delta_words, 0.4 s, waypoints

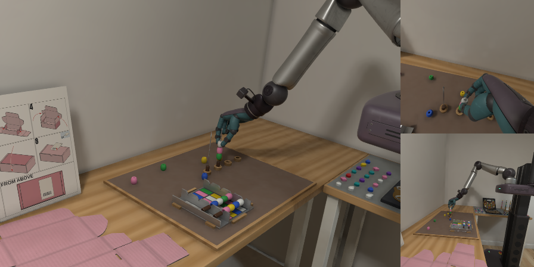R 111 484 1230, -31 93 -22, -59 0 81, 4, tips 16 33 124, 16 59 125, 6 45 63, -10 43 56, -22 42 51. Base. Camera 593, 3 35 94, 100 -9 0

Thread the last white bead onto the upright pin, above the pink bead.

R right 2 down 1 away 2 ccw 1 open 8t500492500i499509500m500500500r500500501l500500500 B500500500
